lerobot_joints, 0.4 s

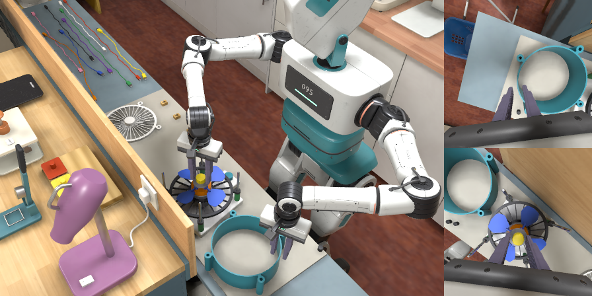R joints 101 18 -99 80 -79 86 -151, 509 -64 148, 1 0 -100, 53 -85 0, 41. L joints 107 53 -111 101 -81 81 -107, 466 279 119, 0 0 -100, 47 -88 0, 26. Torso joints 343. Base. Camera 1010 739 1272, -41 -56 -72, -81 58 1
{"right_j1.pos": 100.9, "right_j2.pos": 17.9, "right_j3.pos": -98.8, "right_j4.pos": 80.4, "right_j5.pos": -79.1, "right_j6.pos": 86.2, "right_j7.pos": -150.7, "right_grip.pos": 32, "left_j1.pos": 107.5, "left_j2.pos": 53.1, "left_j3.pos": -111.1, "left_j4.pos": 101.2, "left_j5.pos": -81.0, "left_j6.pos": 81.2, "left_j7.pos": -106.7, "left_grip.pos": 20, "t1.pos": 342.7, "forward.pos": 0.0, "left.pos": 0.0, "turn_left.pos": 0.0}

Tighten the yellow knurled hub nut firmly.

{"right_j1.pos": 100.6, "right_j2.pos": 17.8, "right_j3.pos": -98.4, "right_j4.pos": 80.3, "right_j5.pos": -79.3, "right_j6.pos": 86.5, "right_j7.pos": -155.8, "right_grip.pos": 1, "left_j1.pos": 107.5, "left_j2.pos": 53.1, "left_j3.pos": -111.1, "left_j4.pos": 101.2, "left_j5.pos": -81.0, "left_j6.pos": 81.2, "left_j7.pos": -106.7, "left_grip.pos": 20, "t1.pos": 342.6, "forward.pos": -0.2, "left.pos": 0.0, "turn_left.pos": 0.0}
